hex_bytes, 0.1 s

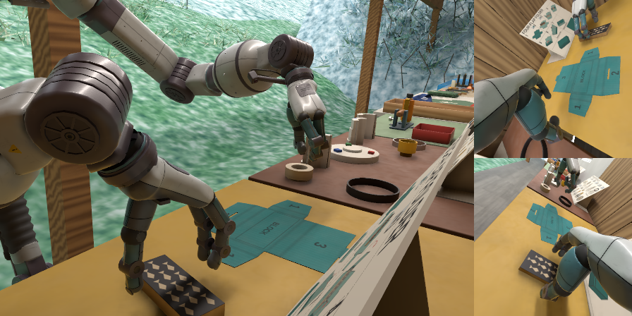R -71 286 454, -1 100 0, 75 1 66, 93, tips 22 2 153, 30 115 154, 6 114 154. L 169 227 808, 19 98 -4, -18 8 98, 30, tips 23 -23 134, 24 -93 136, 9 -54 93. Base. Camera 335, 1 28 96, 100 -5 0

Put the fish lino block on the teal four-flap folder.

80080080080080080039A800800800800800800800800800800800800800800800C03800800800800800800800800800800800800
